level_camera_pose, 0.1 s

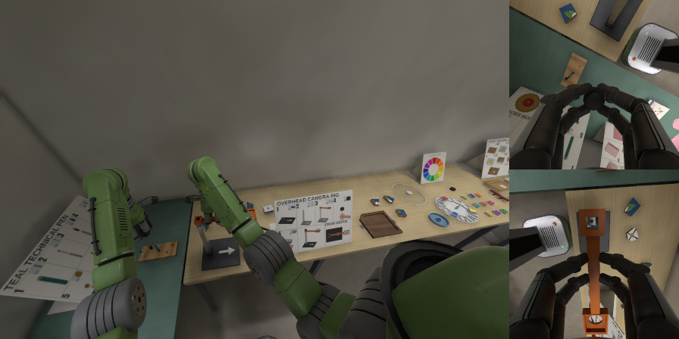R -160 597 402, 0 100 0, -14 0 99, 11, tips 18 -14 146, 18 13 146, -18 13 146, -18 -14 146. L -409 584 336, 0 100 0, 57 0 -82, 5, tips 18 11 146, 18 -10 146, -18 -12 146, -18 13 146. Base. Camera 911, 0 64 76, 100 0 0
R460649350500600500486500599011t500500500i500500500m500500500r500500500 L398646334500600500557500418005t500500500i500500500m500500500r500500500 B500500500

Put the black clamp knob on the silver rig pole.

R460649350500600500486500599001t500529484i500456468m500456467r500544468 L398646334500600500557500418000t500493497i502511495m502510496r502490496
